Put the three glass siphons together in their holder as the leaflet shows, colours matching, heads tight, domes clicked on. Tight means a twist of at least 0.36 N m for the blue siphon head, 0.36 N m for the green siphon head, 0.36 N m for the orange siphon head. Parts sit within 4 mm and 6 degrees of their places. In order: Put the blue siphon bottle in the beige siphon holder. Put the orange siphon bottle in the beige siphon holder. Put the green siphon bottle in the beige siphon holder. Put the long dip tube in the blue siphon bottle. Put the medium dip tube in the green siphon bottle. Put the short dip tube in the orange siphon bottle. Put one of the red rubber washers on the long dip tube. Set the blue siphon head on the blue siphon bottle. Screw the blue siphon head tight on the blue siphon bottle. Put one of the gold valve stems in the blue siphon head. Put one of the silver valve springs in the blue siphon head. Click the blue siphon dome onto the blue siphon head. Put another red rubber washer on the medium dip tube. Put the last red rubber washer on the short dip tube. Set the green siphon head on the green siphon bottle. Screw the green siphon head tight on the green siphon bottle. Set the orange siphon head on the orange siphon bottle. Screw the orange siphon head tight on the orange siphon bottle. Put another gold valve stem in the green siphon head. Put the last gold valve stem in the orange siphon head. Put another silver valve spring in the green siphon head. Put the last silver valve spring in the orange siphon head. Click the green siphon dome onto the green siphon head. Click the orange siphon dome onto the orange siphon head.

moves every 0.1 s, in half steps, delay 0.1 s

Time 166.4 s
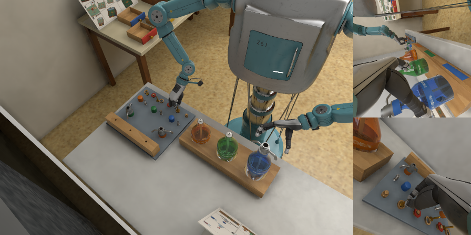C555 R475776460496600496427495431000t515539625i516556626m506544574e465671511 L578747383447557438576500435096t515520619i521387620m504386621e678677382

Rt500508498i501493498m500500497
Rt501508498m500500497
hold
Rm500500497
R500492500
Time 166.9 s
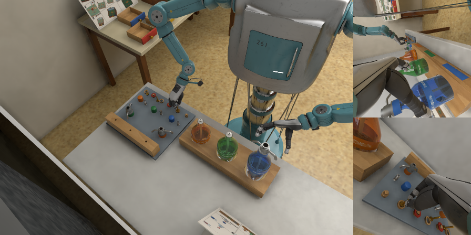C555 R475776460496600496427495431000t515540625i516556626m506544569e465671511 L578747383447557438576500435096t515520619i521387620m504386621e678677382

R500480500m500500497
R505470496
R514470488500498500500
R530466472
R546458457500498500500
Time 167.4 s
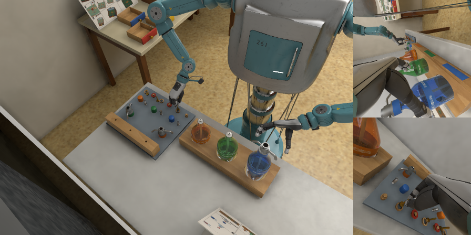C555 R477770459496600497428495431000t515540625i516556626m506544566e465669513 L578747383447557438576500435096t515520619i521387620m504386621e678677382

R560450445500496500500e495506462
R567446438500494500500
R568446433500492500500
R568446433500492500500
R568444433500492500500e503516431
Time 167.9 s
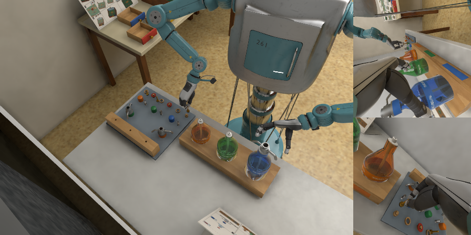C555 R495755442496600496432495427000t515540625i516556626m506544566e464672501 L578747383447557438576500435096t515520619i521387620m504386621e678677382

R566444432500490500500e505512422
R566444432500488500500e509510420
R566444432500488500500e514508419
R565444431500486500500e517502416
R565444431500484500500e520496414
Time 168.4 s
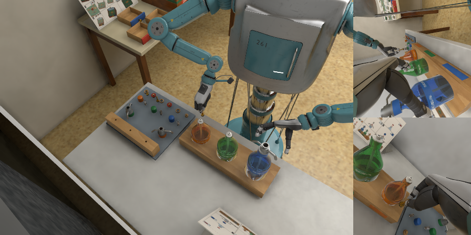C555 R511742426496600496439495421000t515540625i516556626m506544566e467674480 L578747383447557438576500435096t515520619i521387620m504386621e678677382

R565444431500482500500
R563442430500480500500
R563444430500478500500
R563444430500478500500e531474423
R564444428501476498500e533466427
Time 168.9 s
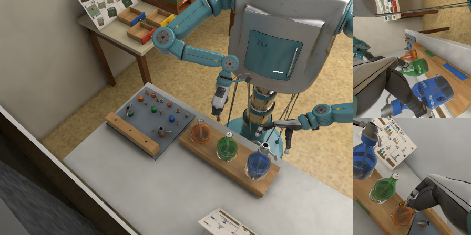C555 R529726406497600496456495411000t515540625i516556626m506544566e475670459 L578747383447557438576500435096t515520619i521387620m504386621e678677382

R563442427498476499500e534466433
R560444427498476499500e536466440
R560444427500474500500
R560444427500474500500
R561446426498474499500
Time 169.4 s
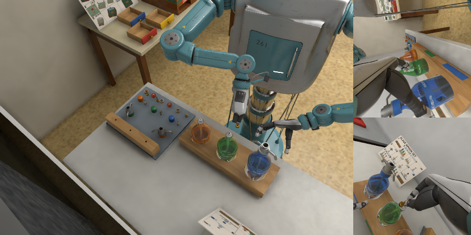C555 R544712389498600496475495403000t515540625i516556626m506544566e485661443 L578747383447557438576500435096t515520619i521387620m504386621e678677382

R559446425498476499500
R559448425498478499500e550464455
R553458430498480499500e548466461
R543470440500486500500
R529486459500492500500
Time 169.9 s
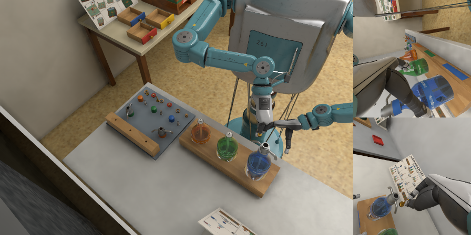C555 R560700370499600495495495400000t515540625i516556626m506544566e498653432 L578747383447557438576500435096t515520619i521387620m504386621e678677382

R515504479498496499500
R506510492
R501508498
hold
hold
